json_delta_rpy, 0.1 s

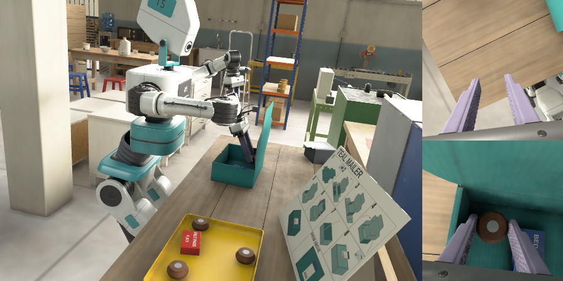R 455 11 51, 44 -5 -90, -10 -100 0, 50. L 332 289 182, 16 -6 -99, -35 -94 0, 40. Base. Camera 512 -1401 579, -16 94 -32, 98 20 9

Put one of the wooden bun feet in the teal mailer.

{"right": {"position": {"x": 0.4, "y": -0.1, "z": -7.6}, "grip": 0.35}}
